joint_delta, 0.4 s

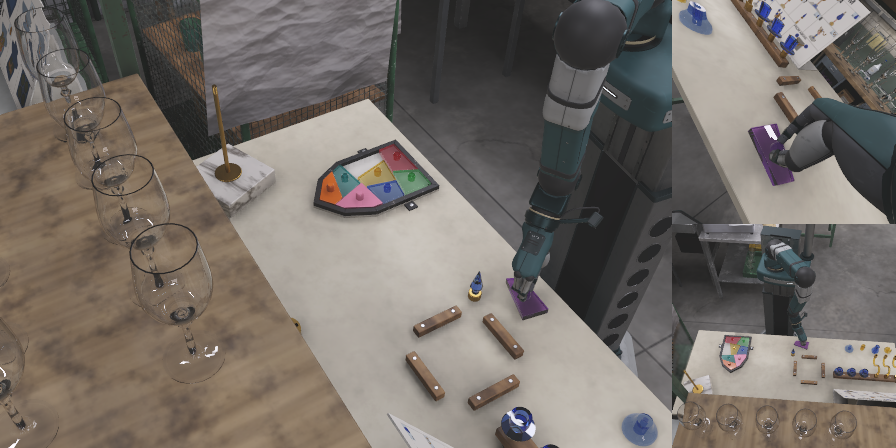R joints -37 72 128 -58 6, 336 233 31, -4 5 -100, 84 54 0, 5, tips 15 33 124, 15 61 125, 7 45 63. Torso joints 892. Camera 989 911 1151, -24 -64 -73, -93 37 -1

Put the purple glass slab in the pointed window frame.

R507507502485559495t501509497i501491497m500500500
